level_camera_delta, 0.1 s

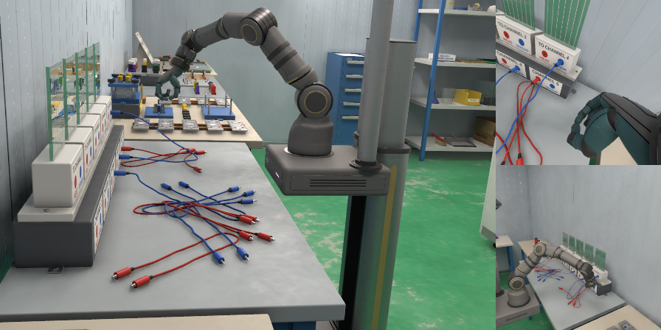R -241 285 1798, 20 92 -34, -98 19 -6, 0, tips 15 32 90, 16 46 91, 5 36 62. Base. Camera 439, 1 26 97, 100 -5 0

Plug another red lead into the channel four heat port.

R525511487500452497501t500499501i500501500m500500500 B500500500
